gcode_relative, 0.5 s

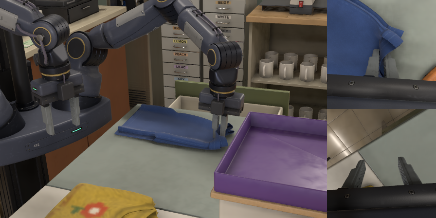R 432 -119 288, 0 0 -100, 1 100 0, 59. L 593 255 179, -6 -2 -100, 90 42 -6, 8. Base. Camera 1350 -613 760, -69 61 -40, 68 74 -4

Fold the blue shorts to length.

T2 G91 G1 X-5.5 Y-2.7 Z29.7 A-0.3 B-0.4 C-0.3 S4.4
